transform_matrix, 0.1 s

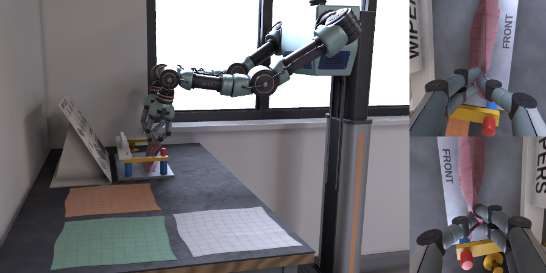R 696 -83 116, 21 18 -96, 98 2 21, 0, tips 0 -8 145, 12 4 147, -12 2 147. L 693 84 114, 21 -18 -96, -98 -2 -21, 0, tips 0 7 145, 12 -3 147, -12 -4 146. Base. Camera 845 1581 426, -21 -96 -19, -98 22 1
right matrix: -0.057 0.977 0.205 0.696 0.983 0.019 0.181 -0.083 0.173 0.212 -0.962 0.116; gripper: 0.000; thumb: 0.000 -0.008 0.145; index: 0.012 0.004 0.147; middle: -0.012 0.002 0.147
left matrix: -0.018 -0.978 0.206 0.693 -0.984 -0.019 -0.175 0.084 0.175 -0.206 -0.963 0.114; gripper: 0.000; thumb: 0.000 0.007 0.145; index: 0.012 -0.003 0.147; middle: -0.012 -0.004 0.146
base: 0.000 0.000 0.000

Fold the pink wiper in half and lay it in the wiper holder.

right matrix: -0.060 0.973 0.224 0.702 0.983 0.019 0.181 -0.083 0.172 0.231 -0.958 0.139; thumb: 0.000 0.023 0.125; index: 0.012 -0.022 0.131; middle: -0.012 -0.022 0.132
left matrix: -0.022 -0.973 0.228 0.700 -0.985 -0.018 -0.173 0.084 0.172 -0.229 -0.958 0.136; thumb: 0.000 -0.025 0.124; index: 0.012 0.024 0.130; middle: -0.012 0.020 0.132
